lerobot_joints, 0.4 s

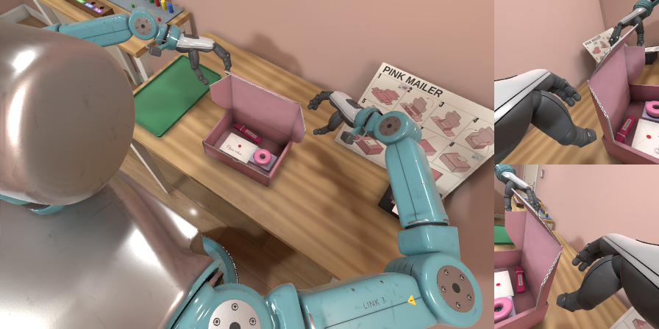R joints 80 50 -74 86 116 -44 -17, 570 -153 1008, -9 48 -87, 73 63 27, 56, tips 15 11 124, 21 82 126, 4 82 125. L joints 72 57 -67 100 100 -39 1, 542 164 1006, -2 -49 -87, -81 52 -27, 56, tips 15 -11 124, 21 -82 126, 4 -82 125. Torso joints 303. Base. Camera 112 -226 1553, 39 24 -89, 56 -83 2
{"right_j1.pos": 79.6, "right_j2.pos": 49.8, "right_j3.pos": -74.0, "right_j4.pos": 85.5, "right_j5.pos": 116.0, "right_j6.pos": -43.9, "right_j7.pos": -17.4, "right_grip.pos": 59, "right_thumb_x.pos": 14.7, "right_thumb_y.pos": 10.8, "right_thumb_z.pos": 124.4, "right_index_x.pos": 21.4, "right_index_y.pos": 81.9, "right_index_z.pos": 125.5, "right_middle_x.pos": 3.8, "right_middle_y.pos": 82.0, "right_middle_z.pos": 125.3, "left_j1.pos": 71.6, "left_j2.pos": 57.1, "left_j3.pos": -66.6, "left_j4.pos": 99.9, "left_j5.pos": 99.6, "left_j6.pos": -39.4, "left_j7.pos": 1.4, "left_grip.pos": 58, "left_thumb_x.pos": 14.8, "left_thumb_y.pos": -11.4, "left_thumb_z.pos": 124.3, "left_index_x.pos": 21.0, "left_index_y.pos": -82.4, "left_index_z.pos": 125.6, "left_middle_x.pos": 4.2, "left_middle_y.pos": -82.4, "left_middle_z.pos": 125.0, "t1.pos": 303.0, "forward.pos": 0.0, "left.pos": 0.0, "turn_left.pos": 0.0}

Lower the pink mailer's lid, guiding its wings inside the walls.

{"right_j1.pos": 79.9, "right_j2.pos": 49.9, "right_j3.pos": -74.8, "right_j4.pos": 87.9, "right_j5.pos": 114.3, "right_j6.pos": -42.4, "right_j7.pos": -14.8, "right_grip.pos": 58, "right_thumb_x.pos": 14.8, "right_thumb_y.pos": 10.8, "right_thumb_z.pos": 123.9, "right_index_x.pos": 21.4, "right_index_y.pos": 82.0, "right_index_z.pos": 125.5, "right_middle_x.pos": 3.6, "right_middle_y.pos": 82.5, "right_middle_z.pos": 125.1, "left_j1.pos": 72.1, "left_j2.pos": 56.5, "left_j3.pos": -67.4, "left_j4.pos": 101.2, "left_j5.pos": 96.9, "left_j6.pos": -38.6, "left_j7.pos": 4.5, "left_grip.pos": 59, "left_thumb_x.pos": 15.2, "left_thumb_y.pos": -10.6, "left_thumb_z.pos": 124.4, "left_index_x.pos": 21.0, "left_index_y.pos": -82.2, "left_index_z.pos": 125.6, "left_middle_x.pos": 4.3, "left_middle_y.pos": -82.3, "left_middle_z.pos": 125.0, "t1.pos": 303.1, "forward.pos": -0.2, "left.pos": 0.0, "turn_left.pos": 0.0}
